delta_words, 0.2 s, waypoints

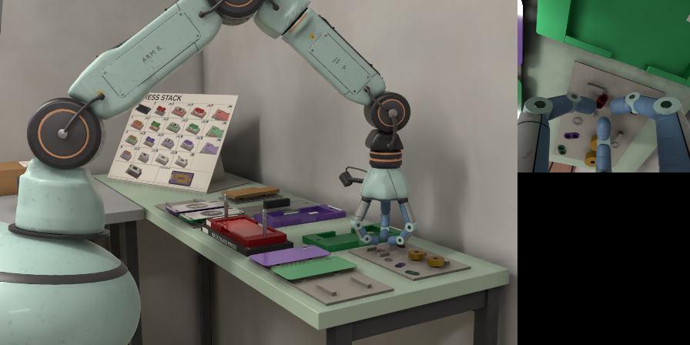R 233 353 1202, 0 100 0, 95 0 30, 20, tips 0 -19 132, 15 9 132, -15 9 132. Base. Camera 374, 0 17 98, 100 2 0

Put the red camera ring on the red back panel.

R down 13 open 1t500500500i501501501m499500500 B500500500
